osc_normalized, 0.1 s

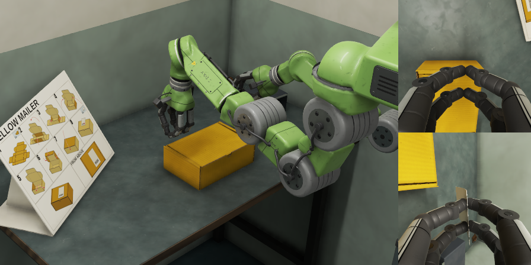R 656 -151 989, 80 13 -59, 59 -1 81, 0, tips 18 -2 145, 18 8 146, -18 9 145, -18 -1 143. L 642 133 964, 14 0 -99, 99 0 14, 0, tips 19 7 145, 18 -6 146, -18 -8 146, -18 5 146. Base. Camera -513 1202 1876, 61 -61 -50, -70 -72 3

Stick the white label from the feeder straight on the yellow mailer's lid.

[-0.053, 0.126, -0.017, -0.005, -0.053, -0.004, 1.00, 0.000, 0.000, 0.000, 0.000, 0.000, 0.000, 0.000, 0.000, 0.000, 0.000, 0.000, 0.000, 0.001, -0.006, -0.002, 0.000, 0.000, 0.000, 1.00, 0.000, 0.000, 0.000, 0.000, 0.000, 0.000, 0.000, 0.000, 0.000, 0.000, 0.000, 0.000, 0.000, 0.000, 0.000]
